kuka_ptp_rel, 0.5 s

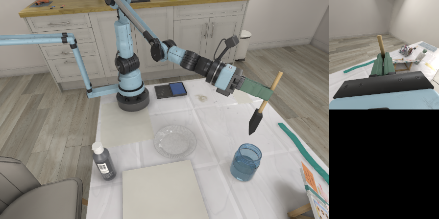R joints -25 4 119 55 21 104, 457 285 295, 72 66 -20, 69 -65 32, 9. Camera 740 -76 590, -71 23 -67, 32 95 -3

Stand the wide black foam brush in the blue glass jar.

PTP_REL {A1 3.93, A2 13.01, A3 14.64, A4 17.19, A5 1.68, A6 -9.25}
GRIP(0.3)
